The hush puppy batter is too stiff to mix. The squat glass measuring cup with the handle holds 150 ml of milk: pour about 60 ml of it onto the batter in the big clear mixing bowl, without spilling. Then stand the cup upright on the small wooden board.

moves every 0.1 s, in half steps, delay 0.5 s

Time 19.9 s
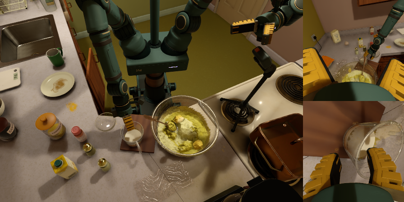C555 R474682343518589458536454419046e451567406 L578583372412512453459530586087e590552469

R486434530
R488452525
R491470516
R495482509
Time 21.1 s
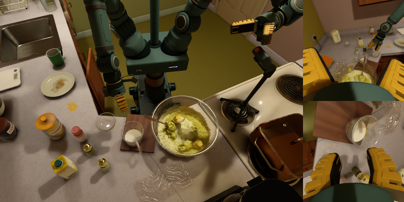C555 R470657353519589458536454419046e450552430 L578583372412512453459530586087e590552469

hold
hold
hold
hold
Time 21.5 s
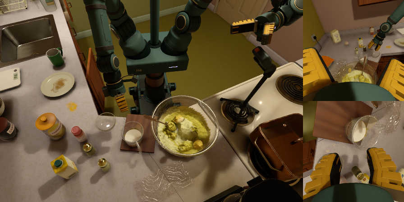C555 R470657353519589458536454419046e450552430 L578583372412512453459530586087e590552469

hold
hold
hold
hold
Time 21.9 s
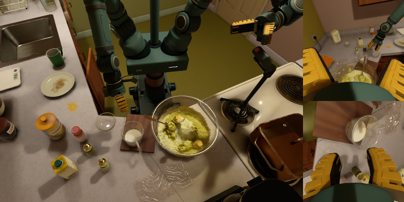C555 R470657353519589458536454419046e450552430 L578583372412512453459530586087e590552469

hold
hold
hold
hold
